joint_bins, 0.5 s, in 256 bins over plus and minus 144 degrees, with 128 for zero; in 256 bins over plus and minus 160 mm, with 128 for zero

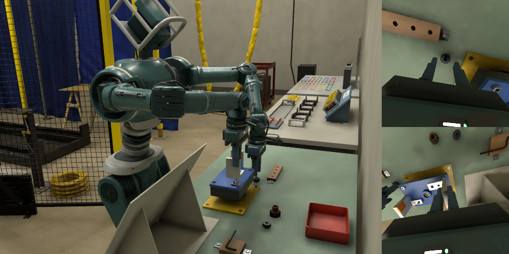R joints 96 29 -101 106 -87 81 -104, 422 -83 999, 0 0 -100, 0 -100 0, 11. L joints 92 36 -122 103 84 -60 68, 425 167 868, 0 0 -100, 0 -100 0, 40. Torso joints 455. Base. Camera 755 -1127 1434, -41 87 -27, 91 42 -3

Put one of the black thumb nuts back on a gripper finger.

128 129 128 130 128 128 130 0 126 127 128 127 127 129 128 93 128 128 128 128
